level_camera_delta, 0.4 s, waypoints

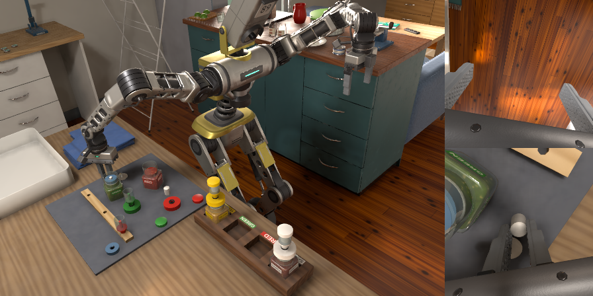R -502 842 1115, 0 100 -1, -98 0 19, 20. L 413 563 1166, 0 100 0, 76 0 65, 110. Base. Camera 894, -4 56 83, 100 8 0

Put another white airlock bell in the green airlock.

R518413478501500500495 L501500500 B499500500
